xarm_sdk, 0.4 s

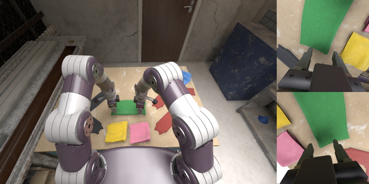R 437 -19 890, 3 -1 -100, 98 -20 3, 62. L 440 165 899, 4 0 -100, -98 -18 -3, 62. Base. Head 0 52. Camera 18 0 1605, 62 0 -79, 0 -100 0
right.set_servo_cartesian([437.5, -19.1, 889.8, 178.4, 0.2, 78.7])
right.set_gripper_position(558)
left.set_servo_cartesian([440.4, 165.3, 898.7, -178.0, -0.2, -79.6])
left.set_gripper_position(563)
base.move(0.0, 0.0, 0.0)
head.move(0.0, 51.9)

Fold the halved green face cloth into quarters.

right.set_servo_cartesian([445.8, -0.6, 895.1, 179.4, 0.1, 63.2])
left.set_servo_cartesian([452.2, 192.4, 917.6, -179.0, -0.6, -66.0])
